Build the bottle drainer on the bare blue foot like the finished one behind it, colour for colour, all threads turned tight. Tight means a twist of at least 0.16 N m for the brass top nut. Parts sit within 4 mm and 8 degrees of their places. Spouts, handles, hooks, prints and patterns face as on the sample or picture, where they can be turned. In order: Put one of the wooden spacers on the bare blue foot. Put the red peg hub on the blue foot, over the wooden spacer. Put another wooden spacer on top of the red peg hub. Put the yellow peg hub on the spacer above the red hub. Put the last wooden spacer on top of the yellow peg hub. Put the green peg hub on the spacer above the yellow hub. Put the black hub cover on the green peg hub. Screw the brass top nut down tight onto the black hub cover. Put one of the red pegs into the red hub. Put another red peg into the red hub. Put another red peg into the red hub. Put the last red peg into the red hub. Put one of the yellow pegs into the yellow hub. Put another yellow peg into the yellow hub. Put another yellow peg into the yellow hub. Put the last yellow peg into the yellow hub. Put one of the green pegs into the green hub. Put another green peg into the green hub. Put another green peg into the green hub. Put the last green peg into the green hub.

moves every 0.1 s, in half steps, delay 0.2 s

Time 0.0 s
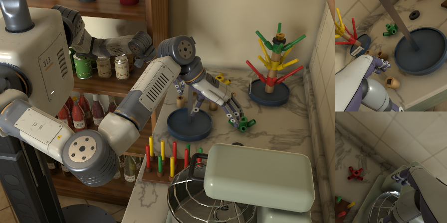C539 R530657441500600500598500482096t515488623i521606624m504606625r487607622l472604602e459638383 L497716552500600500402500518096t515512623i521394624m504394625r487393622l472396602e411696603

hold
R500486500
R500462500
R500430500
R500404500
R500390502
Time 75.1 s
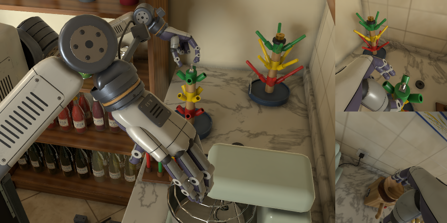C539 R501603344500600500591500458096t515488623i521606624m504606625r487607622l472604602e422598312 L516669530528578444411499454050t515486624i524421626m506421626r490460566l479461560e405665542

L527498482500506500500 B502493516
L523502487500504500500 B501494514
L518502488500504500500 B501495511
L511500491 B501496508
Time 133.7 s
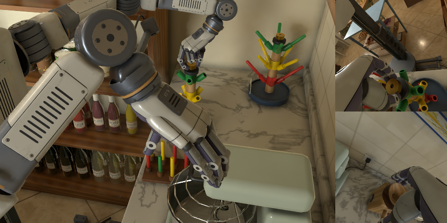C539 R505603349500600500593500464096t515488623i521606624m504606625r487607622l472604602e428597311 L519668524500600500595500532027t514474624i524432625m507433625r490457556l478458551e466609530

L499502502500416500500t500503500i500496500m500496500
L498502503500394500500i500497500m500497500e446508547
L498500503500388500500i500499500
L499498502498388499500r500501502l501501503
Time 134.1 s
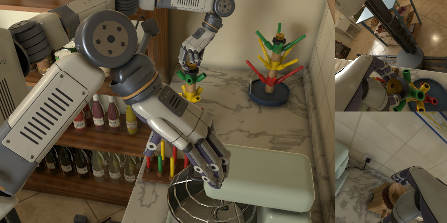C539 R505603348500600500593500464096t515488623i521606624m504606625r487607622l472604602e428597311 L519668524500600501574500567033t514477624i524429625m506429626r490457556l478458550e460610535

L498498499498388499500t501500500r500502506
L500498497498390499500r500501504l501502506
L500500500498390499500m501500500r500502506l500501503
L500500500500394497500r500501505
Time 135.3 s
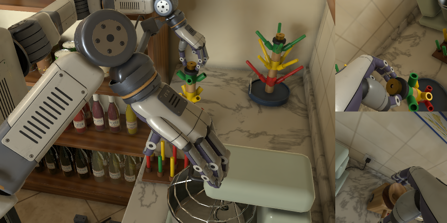C539 R505603349500600500593500464096t515488623i521606624m504606625r487607622l472604602e428597311 L519668524500600500405500531034t515478625i524428625m507429626r490460566l479461559e418626554

L500500500500424500500e517496497
L502500501500448500500
L502500501500478500500
L502502501500496500500
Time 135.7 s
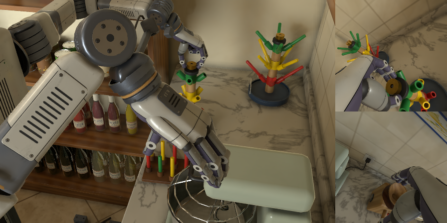C539 R505603349500600500593500464096t515488623i521606624m504606625r487607622l472604602e428597311 L519668524500600500402500480034t515478625i524428625m507429626r490460566l479460559e420624554

hold
L500500500t500495500i500505500m500505500
hold
Lt500495500i500505500m500506500
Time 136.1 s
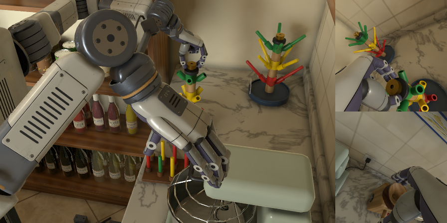C539 R505603349500600500593500464096t515488623i521606624m504606625r487607622l472604602e428597311 L519668524500600500403500476034t515478625i524428625m507429626r490460566l479460559e420624554

L500500500t500500499m500501500
Lt501490498i499505499m499505498
Lt502479494i498509497m499510496r500500497l500500498
L500500500500502500500t503471490i498513496m499513494
L500500500500524500500r500500497l501500497
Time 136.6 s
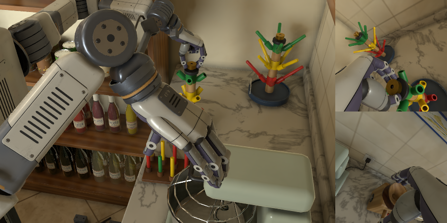C539 R505603349500600500593500464096t515488623i521606624m504606625r487607622l472604602e428597311 L519668524500600500403500476026t515474624i524433625m506433625r490460565l479460559e420624554

L500500500500548500500i498513496m500513495r500500497
L500500500500562500500t502473491l501499498
L500500500500564500500r500500497l500500498e496508499
L500500500500564500500
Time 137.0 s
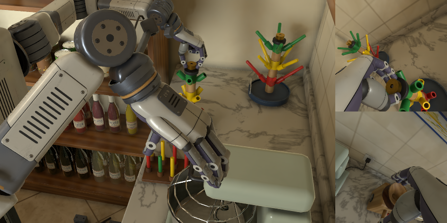C539 R505603349500600500593500464096t515488623i521606624m504606625r487607622l472604602e428597311 L519668524500600500400500503025t515473624i524433625m506434625r490460561l479460555e418625554

L500500500500564500500r500500497l500500498
L500500500500564500500
L500500500500566500500
L500500500500568500500r499499498l500499498
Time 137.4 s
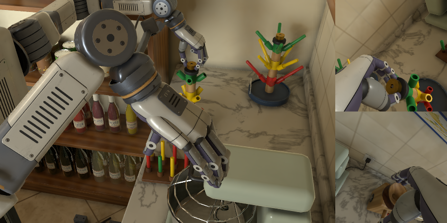C539 R505603349500600500593500464096t515488623i521606624m504606625r487607622l472604602e428597311 L519668524499600500411499546025t515473624i524433625m506434625r491460558l479460553e419625554

L500500500500568500500
L500500500500568500500
L500500500501568498500i498514496r500498499l500499499
L500500500501568498500
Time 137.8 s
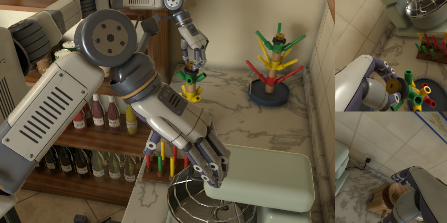C539 R505603349500600500593500464096t515488623i521606624m504606625r487607622l472604602e428597311 L519668524499600500442500582025t515473624i524433625m506434625r490459557l478459551e427622552

L500500500500568500500
L500500500500568500500
L500500500500568500500
L500500500500568500500
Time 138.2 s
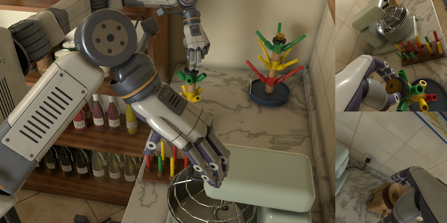C539 R505603349500600500593500464096t515488623i521606624m504606625r487607622l472604602e428597311 L519668524500600500486500599025t515473624i524433625m506433625r490457556l478458551e439617548

L500500500500568500500
L500500500500568500500t501474491e560476460
L500500500502566501500
L500498500503568500500
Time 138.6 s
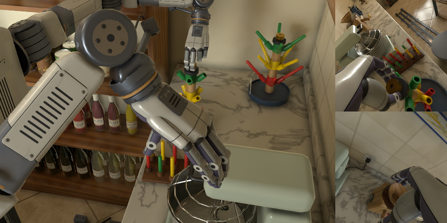C539 R505603349500600500593500464096t515488623i521606624m504606625r487607622l472604602e428597311 L519668524500600499533501594024t517473624i524434625m506434625r490457556l478458551e452613542

L501500498501566498500t496474491
L501500498500552500500
L500500500500496500500
Lt492475491
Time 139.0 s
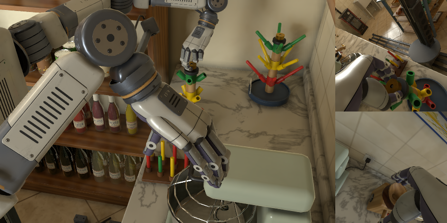C539 R505603349500600500593500464096t515488623i521606624m504606625r487607622l472604602e428597311 L519668524500600500570500572023t520472624i524434625m505435625r490457556l478458551e460611535

hold
hold
hold
L502500497500512500500
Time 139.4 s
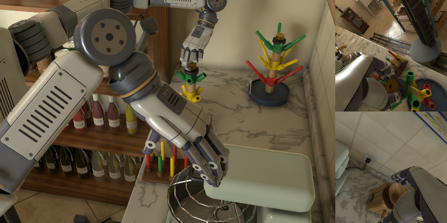C539 R505603349500600500593500464096t515488623i521606624m504606625r487607622l472604602e428597311 L519668524500600500562500578023t517472624i524435625m506434625r490457556l478458551e459611536

L501500498500522500500
L501500498500528500500t493475491i498512496
L501500498500526500500
hold
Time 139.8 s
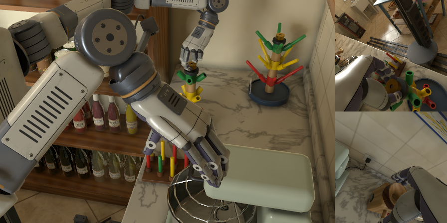C539 R505603349500600500593500464096t515488623i521606624m504606625r487607622l472604602e428597311 L519668524500600500571500571023t518472624i524435625m505434625r490457556l478458551e460611535

L502500497501508498500
Lt491475490
hold
L502500497500500500500t496482494i499509497m500509496
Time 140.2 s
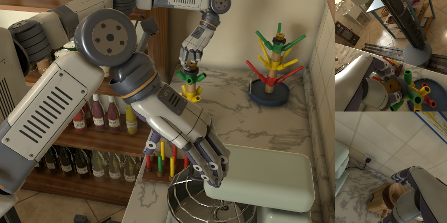C539 R505603349500600500593500464096t515488623i521606624m504606625r487607622l472604602e428597311 L519668524501600500575500566023t518472624i523435625m505434625r490457556l478458551e461611534

L502500497502498501500t497493498i500503499m500503499
L502500497502494501500t500501500i500499500m500499500
L501500498500488500500t500503500i500497500m500497500
L501500498500480500500t499505500i500495500m500495500
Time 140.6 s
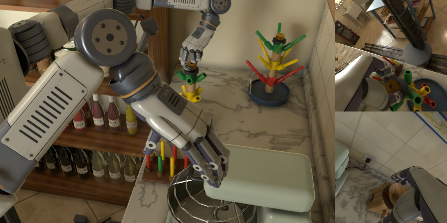C539 R505603349500600500593500464096t515488623i521606624m504606625r487607622l472604602e428597311 L519668524500600501574500567025t519473624i524434625m505433625r490457556l478458551e461611534

L500500500500460500500t497508500i500492500m501492500r500500503l500502504
L500500500500438500500t497506500i500494500m501495500r500501504l500501503e462502531
L499500502500424500500t497503500i500497500r500502507l501502506
L499500502500418500500r500501504l500501503
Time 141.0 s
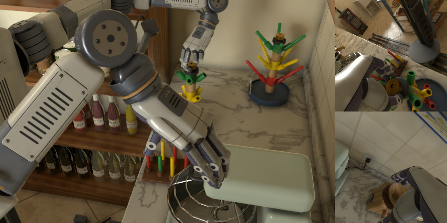C539 R506603348500600500593500464096t515488623i521606624m504606625r487607622l472604602e428597311 L519668524500600501553500585040t517481624i524426625m506426625r490458558l478460553e457612538

L498500503498416499500r500500504
L499498502498412499500r500500502l500500502
L500500500500410500500r500500502
L500498500500414500500r500500502
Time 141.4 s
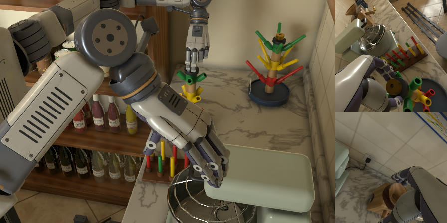C539 R505603349500600500593500464096t515488623i521606624m504606625r487607622l472604602e428597311 L519668524499600500497500600041t515481624i524426625m506426625r490459564l478461557e442616547

L498490499498432499500l501500502
L500480500498446499500r500501501e450528513
L500470500500456500500
L501464498500458500500
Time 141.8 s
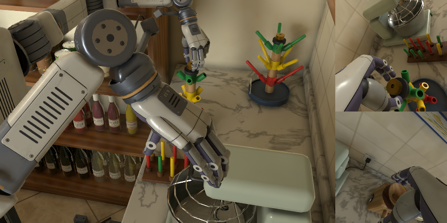C539 R505603349500600500593500464096t515488623i521606624m504606625r487607622l472604602e428597311 L519666524500600500449500586041t515481624i524426625m506426625r490459566l479461559e429622552

L502468487500460500500
L505472474500460500500
L508480452500460500500
L513488435500460500500
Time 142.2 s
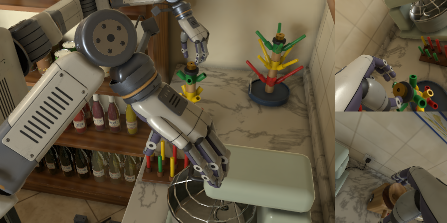C539 R505603349500600500593500464096t515488623i521606624m504606625r487607622l472604602e428597311 L520660522500600500426500567041t515481624i524426625m506426625r490460566l479461560e425624553

L517496416500458500500
L518500409500458500500
L520502403500458500500
L519504407499458502500
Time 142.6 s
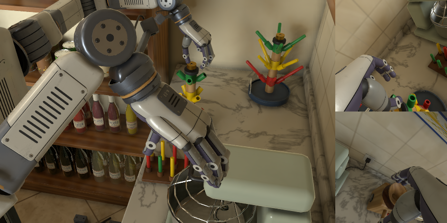C539 R505603349500600500593500464096t515488623i521606624m504606625r487607622l472604602e428597311 L523658506500600500410500543041t515481624i524426625m506426625r490460566l479461560e428621552

L516504417497458500500
L514504431498458499500
L510504450500458500500
L507504468500462500500
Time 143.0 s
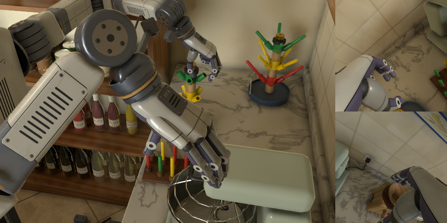C539 R505603349500600500593500464096t515488623i521606624m504606625r487607622l472604602e428597311 L526659489500600500401500515041t515481624i524426625m506426625r490460566l479461560e440616548

L503502482500474500500
hold
hold
hold
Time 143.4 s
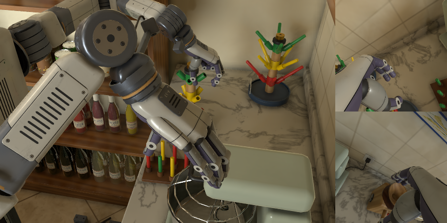C539 R505603349500600500593500464096t515488623i521606624m504606625r487607622l472604602e428597311 L527660484500600500400500497041t515481624i524426625m506426625r490460566l479461560e446614545

hold
hold
hold
L501502498503502500500
L501502496506506499500
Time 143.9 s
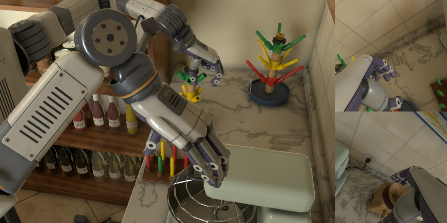C539 R505603349500600500593500464096t515488623i521606624m504606625r487607622l472604602e428597311 L527660484500600500400500497041t515481624i524426625m506426625r490460566l479461560e446614545

L502506491511508498500
L502506487514510498500
L503508482517512497500
L503510480518514496500
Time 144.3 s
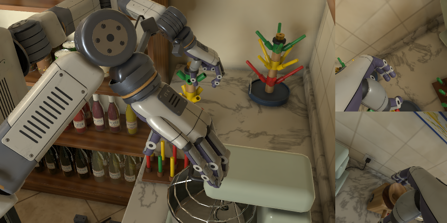C539 R505603349500600500593500464096t515488623i521606624m504606625r487607622l472604602e428597311 L527660483501600507400501502041t515481624i524426625m506426625r490460566l479461560e448614544

L502514474522518494500e525506486
L500516470524520495500e529512484
L499518464524522495500e533516479
Re500498500 L500518460525522493500e533518475
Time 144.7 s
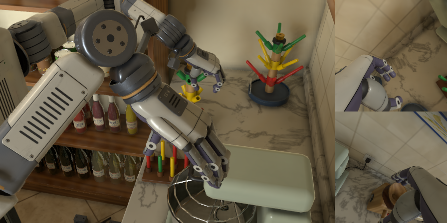C539 R505603349500600500593500464096t515488623i521606624m504606625r487607622l472604602e428598311 L528663479506598521401503514041t515481624i524426625m506426625r490460566l479461560e453615541

Re500498500 L499522454525524493500e535526473
L495524449523526492500e533530472
L492528447522524494500e533540469
L488528446520524493500e529548471
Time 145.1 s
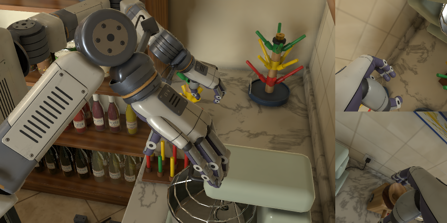C539 R505603349500600500593500464096t515488623i521606624m504606625r487607622l472604602e428597311 L528667470515592536405504531041t515481624i524426625m506426625r490460566l479461560e460619536

L485530446518524493500e524552471
L482532447516522492500e520560470
L479530447513520492500e514564471
L476534452510516493500e507572470
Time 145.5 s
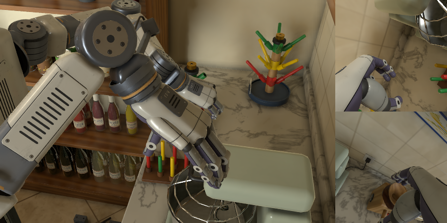C539 R505603349500600500593500464096t515488623i521606624m504606625r487607622l472604602e428597311 L525673460527586544412503547041t515481624i524426625m506426625r490460566l479461560e465630529

L473532460508514493500e497576473
L471530469506510492500e488578476
L469528477505506494500e480578480
L469530485504502495500e474580478
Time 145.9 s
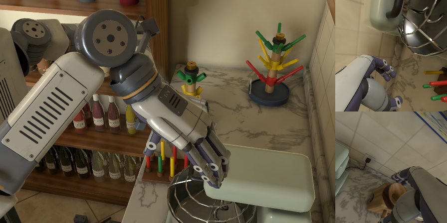C539 R505603349500600500593500464096t515488623i521606624m504606625r487607622l472604602e428597311 L521679451536581546417504556041t515481624i524426625m506426625r490460566l479461560e465645524

L469528495504498498500e467578481
L470528503504496498500e462572484
L472526511504492498500e457566488
L471526519503490500500e453560490
